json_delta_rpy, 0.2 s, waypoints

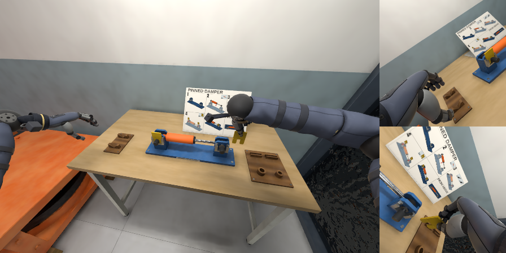R 568 -210 215, -1 -38 -93, 99 -15 5, 0, tips 15 40 124, 24 54 126, 6 55 125, -10 43 56, -22 42 51. L 579 478 203, 26 -25 -93, -88 34 -34, 62, tips 15 -9 124, 21 -86 125, 4 -85 125, -13 -86 121, -27 -88 109. Head 1 37. Camera 137 2 569, 80 2 -60, 2 -100 0

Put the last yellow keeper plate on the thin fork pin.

{"right": {"position": {"x": 8.3, "y": 42.3, "z": -4.1}, "rotation": {"roll": -0.1, "pitch": 0.0, "yaw": -0.1}, "thumb": {"thumb_x": 2.0, "thumb_y": 20.8, "thumb_z": -8.6}, "index": {"index_x": -3.0, "index_y": -11.1, "index_z": -5.1}, "middle": {"middle_x": -0.7, "middle_y": -8.5, "middle_z": -4.6}, "ring": {"ring_x": 0.2, "ring_y": -0.5, "ring_z": 0.1}, "little": {"little_x": 0.6, "little_y": -0.5, "little_z": 0.8}}, "left": {"position": {"x": 0.2, "y": 0.1, "z": -0.5}, "rotation": {"roll": -0.1, "pitch": 0.0, "yaw": 0.0}, "thumb": {"thumb_x": 0.1, "thumb_y": -0.1, "thumb_z": 0.0}, "index": {"index_x": 0.0, "index_y": -0.5, "index_z": -0.1}, "middle": {"middle_x": 0.0, "middle_y": -0.5, "middle_z": 0.0}, "ring": {"ring_x": 0.0, "ring_y": 0.3, "ring_z": 0.0}}}
